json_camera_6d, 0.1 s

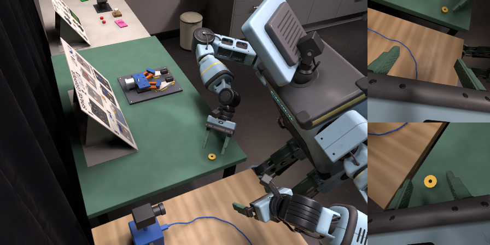R 119 104 1163, -29 96 4, -92 -29 27, 67. L 207 227 883, -35 7 93, 87 -33 35, 110. Base. Camera 938, 1 -71 -70
{"right": {"position": [0.119, 0.104, 1.163], "rotation": [-0.272, -0.045, -0.961, -0.918, -0.289, 0.273], "gripper": 0.067}, "left": {"position": [0.207, 0.227, 0.883], "rotation": [-0.336, -0.940, -0.055, 0.875, -0.333, 0.352], "gripper": 0.110}, "base": [0.000, 0.000, 0.000]}

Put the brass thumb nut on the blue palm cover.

{"right": {"position": [0.119, 0.104, 1.163], "rotation": [-0.272, -0.045, -0.961, -0.918, -0.289, 0.273], "gripper": 0.044}, "left": {"position": [0.207, 0.227, 0.883], "rotation": [-0.336, -0.940, -0.055, 0.875, -0.333, 0.352], "gripper": 0.110}, "base": [0.000, 0.000, 0.000]}
